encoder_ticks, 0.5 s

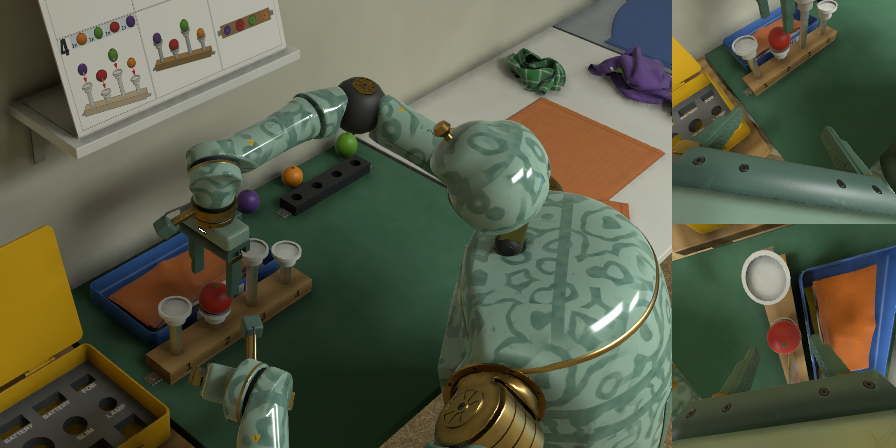R joints 121 21 -101 83 -108 105 -35, 575 -87 138, -1 -1 -100, 88 -47 -1, 70. L joints 60 55 -39 136 99 -80 7, 469 122 132, 34 -65 -68, -94 -22 -26, 110. Torso joints 186. Base. Camera 172 1055 1172, 15 -78 -60, -97 -24 7
3426,2281,900,2994,818,3245,1655,70,2728,2679,1609,3595,3170,1141,2123,110,186,0,0,2048

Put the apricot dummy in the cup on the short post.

3466,2356,924,3103,812,3259,1762,70,2728,2679,1609,3595,3170,1141,2123,110,186,0,0,2048
